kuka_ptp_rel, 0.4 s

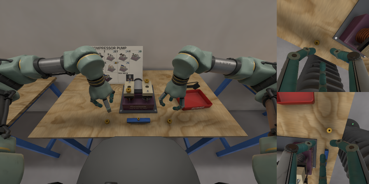R joints 96 41 -84 124 -121 118 68, 403 -163 145, 1 0 -100, -91 41 -1, 46, tips 0 -31 146, 27 15 146, -27 15 147. L joints 98 41 -86 126 -119 115 18, 392 161 148, 0 0 -100, 88 -48 0, 46, tips 0 31 146, 27 -15 147, -26 -16 147. Torso joints 293. Base. Head 0 45. Camera 107 0 531, 70 0 -71, 0 -100 0

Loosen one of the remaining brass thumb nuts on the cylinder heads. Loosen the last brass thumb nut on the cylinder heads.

R: PTP_REL {A1 2.61, A2 -10.91, A3 0.39, A4 -19.03, A5 -2.93, A6 5.34, A7 17.07}
R: GRIP(45.4)
L: PTP_REL {A1 5.56, A2 -11.65, A3 -3.96, A4 -15.53, A5 4.51, A6 -2.24, A7 -35.19}
